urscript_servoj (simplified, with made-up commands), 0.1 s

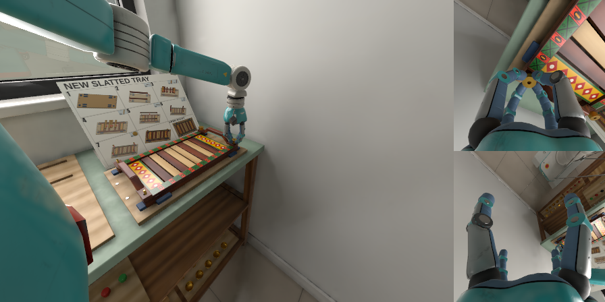R joints 93 30 -51 85 94 -113 -14, 445 -61 394, 0 0 -100, 0 100 0, 126, tips 0 -73 123, 72 0 123, 0 72 123, -72 0 123. L joints 59 50 -67 62 -99 75 -167, 545 383 62, -1 0 -100, -99 17 1, 16, tips 0 15 123, 15 0 122, 0 -15 123, -15 0 123. Torso joints 535. Base. Head 42 32. Camera 143 60 331, 63 57 -53, 67 -74 0
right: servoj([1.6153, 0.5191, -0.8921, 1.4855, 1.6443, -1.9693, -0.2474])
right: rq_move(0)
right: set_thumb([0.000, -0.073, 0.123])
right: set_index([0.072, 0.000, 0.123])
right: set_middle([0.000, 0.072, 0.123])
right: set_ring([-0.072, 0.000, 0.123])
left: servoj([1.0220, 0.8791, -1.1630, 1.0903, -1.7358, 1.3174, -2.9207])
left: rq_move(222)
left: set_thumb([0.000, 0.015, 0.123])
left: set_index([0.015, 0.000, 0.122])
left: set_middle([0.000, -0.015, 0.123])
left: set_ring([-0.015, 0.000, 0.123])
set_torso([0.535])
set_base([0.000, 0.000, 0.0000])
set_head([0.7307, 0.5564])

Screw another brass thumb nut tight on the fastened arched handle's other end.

right: servoj([1.6142, 0.5197, -0.8921, 1.4876, 1.6441, -1.9688, -0.2464])
left: servoj([1.0079, 0.8742, -1.1325, 1.0909, -1.7564, 1.3326, -2.8970])
left: rq_move(252)
left: set_thumb([0.000, 0.003, 0.117])
left: set_index([-0.001, 0.001, 0.114])
left: set_middle([0.000, 0.001, 0.115])
left: set_ring([0.002, 0.001, 0.114])
set_base([0.000, 0.000, -0.0003])
